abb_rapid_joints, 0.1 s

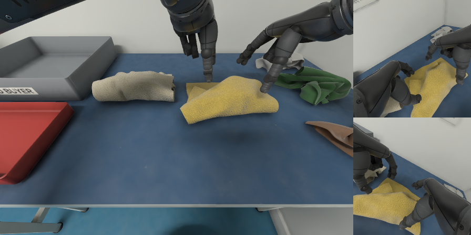R joints 151 54 -92 105 -87 72 -125, 613 -184 881, 3 26 -96, 100 7 5, 96, tips 15 -12 123, 24 106 124, 6 106 125, -10 40 66, -22 39 59. L joints 146 15 -84 86 88 -74 72, 615 -77 891, -5 -29 -96, -99 17 0, 60, tips 15 -9 125, 23 -84 125, 7 -84 125, -10 -41 66, -21 -39 60. Torso joints 20. Base. Head 0 20. Camera 333 -1 1033, 66 0 -75, 0 -100 0
T_ROB_R: MoveAbsJ [150.9,54.0,-91.7,104.8,-87.2,72.3,-124.9], vmax, fine, tool0;
T_ROB_R: g_MoveTo 96.0;
T_ROB_R: Set_thumb [15.1,-12.3,123.0];
T_ROB_R: Set_index [24.1,105.7,124.3];
T_ROB_R: Set_middle [6.4,106.1,125.5];
T_ROB_R: Set_ring [-10.1,39.9,66.2];
T_ROB_R: Set_little [-21.5,38.9,59.3];
T_ROB_L: MoveAbsJ [145.6,15.3,-84.3,86.2,87.7,-74.3,71.7], vmax, fine, tool0;
T_ROB_L: g_MoveTo 60.0;
T_ROB_L: Set_thumb [14.8,-9.1,124.5];
T_ROB_L: Set_index [23.5,-83.9,125.4];
T_ROB_L: Set_middle [6.6,-84.2,124.9];
T_ROB_L: Set_ring [-9.6,-40.5,66.5];
T_ROB_L: Set_little [-21.1,-38.8,59.7];
Set_torso [20.2];
Set_base [0.0,0.0,0.0];
Set_head [0.1,19.9];

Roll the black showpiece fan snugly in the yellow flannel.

T_ROB_R: MoveAbsJ [149.1,55.1,-92.5,107.2,-89.2,70.3,-123.5], vmax, fine, tool0;
T_ROB_R: Set_thumb [15.2,-12.6,122.5];
T_ROB_R: Set_index [24.1,105.8,124.6];
T_ROB_R: Set_middle [6.4,105.8,125.3];
T_ROB_R: Set_ring [-10.1,39.9,66.3];
T_ROB_R: Set_little [-21.0,39.1,59.1];
T_ROB_L: MoveAbsJ [145.3,15.3,-84.4,86.3,87.5,-74.2,71.7], vmax, fine, tool0;
T_ROB_L: g_MoveTo 59.6;
T_ROB_L: Set_index [23.4,-84.1,125.4];
T_ROB_L: Set_middle [6.6,-84.4,125.0];
T_ROB_L: Set_ring [-9.6,-40.6,66.5];
T_ROB_L: Set_little [-21.3,-38.9,59.2];
